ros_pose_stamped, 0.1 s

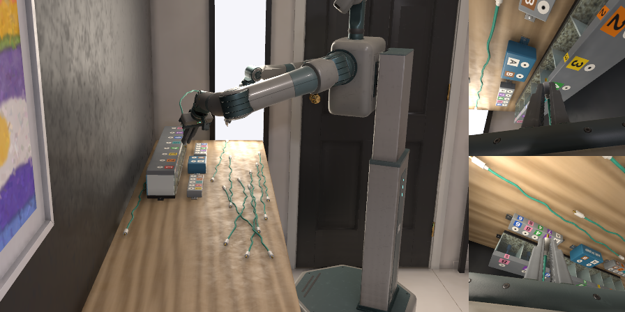R 687 -135 168, 35 39 -85, -75 67 0, 10. L 694 268 163, 53 -33 -78, 53 85 0, 10. Base. Camera -505 2385 827, 40 -87 -29, -91 -42 1
right_pose: {position: {x: 0.6866, y: -0.1351, z: 0.1685}, orientation: {x: -0.393, y: 0.879, z: 0.110, w: 0.248}}
right_gripper: {position: 0.0103}
left_pose: {position: {x: 0.6937, y: 0.2678, z: 0.1632}, orientation: {x: 0.260, y: 0.907, z: -0.091, w: 0.319}}
left_gripper: {position: 0.0103}
base: {forward: 0.0000, left: 0.0000, turn_left: 0.000}

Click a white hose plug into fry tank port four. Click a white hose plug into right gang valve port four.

right_pose: {position: {x: 0.7073, y: -0.1125, z: 0.1739}, orientation: {x: -0.334, y: 0.881, z: 0.116, w: 0.316}}
right_gripper: {position: 0.0001}
left_pose: {position: {x: 0.7342, y: 0.2677, z: 0.1606}, orientation: {x: 0.204, y: 0.901, z: -0.086, w: 0.373}}
left_gripper: {position: 0.0000}
base: {forward: 0.0000, left: -0.0001, turn_left: 0.000}
